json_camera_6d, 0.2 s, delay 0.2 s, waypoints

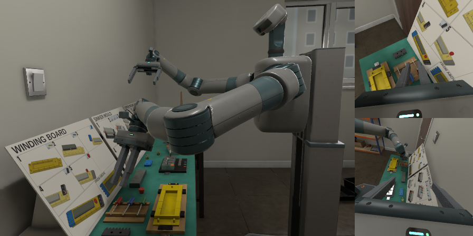R -190 -198 1216, -16 70 -70, -98 -8 15, 128. L -183 200 710, -26 88 -39, -90 -8 43, 24. Camera 1181, -3 -99 -16
{"right": {"position": [-0.190, -0.198, 1.216], "rotation": [-0.052, -0.713, -0.700, -0.985, -0.079, 0.153], "gripper": 0.128}, "left": {"position": [-0.183, 0.200, 0.710], "rotation": [-0.344, -0.461, -0.818, -0.901, -0.082, 0.425], "gripper": 0.024}}

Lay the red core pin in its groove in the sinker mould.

{"right": {"position": [-0.190, -0.198, 1.216], "rotation": [-0.050, -0.713, -0.699, -0.985, -0.080, 0.152], "gripper": 0.128}, "left": {"position": [-0.194, 0.244, 0.727], "rotation": [-0.061, -0.423, -0.904, -0.998, 0.018, 0.059], "gripper": 0.024}}
